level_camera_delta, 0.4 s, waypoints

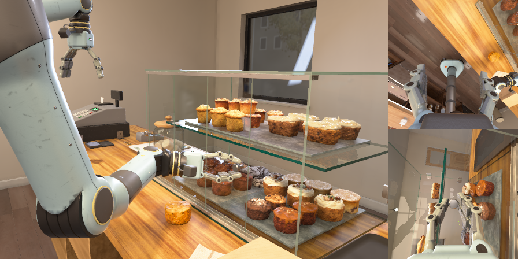R 116 255 769, 100 8 6, -6 98 -19, 21. L -365 31 1006, 0 100 0, 98 0 -19, 104. Camera 453, 0 19 98, 100 -1 0

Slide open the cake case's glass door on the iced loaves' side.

R446500579502498503491 L499500501500500500500
